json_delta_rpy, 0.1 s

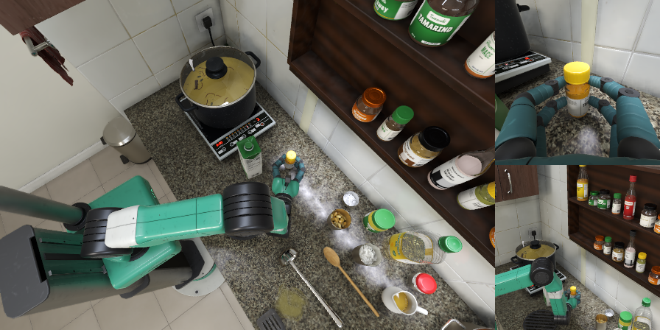R 630 -41 55, 70 68 -21, 70 -72 0, 30, tips 19 -23 146, 18 23 146, -18 23 146, -18 -23 146. Camera 361 -277 897, 15 34 -93, 84 -54 -7

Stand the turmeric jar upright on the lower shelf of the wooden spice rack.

{"arm": {"position": {"x": 0.0, "y": 0.0, "z": 6.9}, "grip": 0.12}}
